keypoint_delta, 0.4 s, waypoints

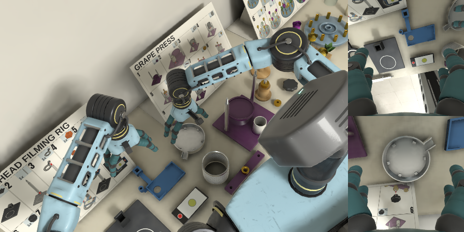R -75 904 574, 0 100 0, -77 0 -63, 112, tips 19 -74 127, 19 74 127, -19 74 127, -19 -74 126. L -220 761 396, 0 100 0, 86 0 52, 112, tips 19 66 131, 19 -66 131, -19 -66 131, -19 66 131. Base. Camera 1014, -11 82 56, 99 13 0

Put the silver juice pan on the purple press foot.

R502585499499500498497498500t500500500i500501500m500500500r500500500 B500500500
